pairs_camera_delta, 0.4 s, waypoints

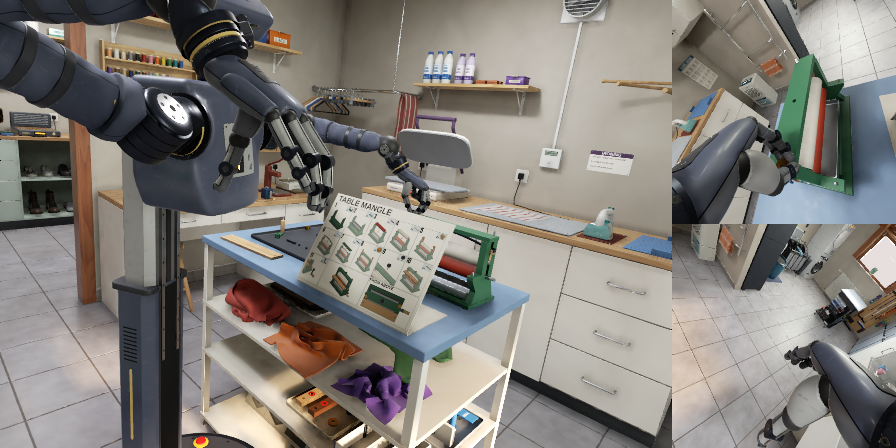R -72 -38 465, -10 96 25, 96 16 -24, 96, tips 15 -12 123, 21 106 124, 4 106 125, -13 107 122, -28 104 102. L 252 -43 1387, -8 97 24, -97 -13 19, 5, tips 22 -38 123, 23 -54 123, 7 -63 125, -10 -43 56, -22 -42 51. Base. Camera 499, 10 -97 -24

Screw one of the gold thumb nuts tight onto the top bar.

R: position x=+0 y=-2 z=+2 rotation rx=-0.1 ry=+0.0 rz=+0.0 thumb thumb_x=+0 thumb_y=+0 thumb_z=+0 | L: position x=+0 y=-2 z=+8 rotation rx=+0.2 ry=-0.6 rz=-0.1 grip=+9 thumb thumb_x=+0 thumb_y=+4 thumb_z=+0 index index_x=+0 index_y=-4 index_z=+0 middle middle_x=+0 middle_y=-4 middle_z=+0 ring ring_x=+0 ring_y=+0 ring_z=+0 little little_x=+0 little_y=+0 little_z=+0 | base forward=+0 left=+0 turn_left=+0.0
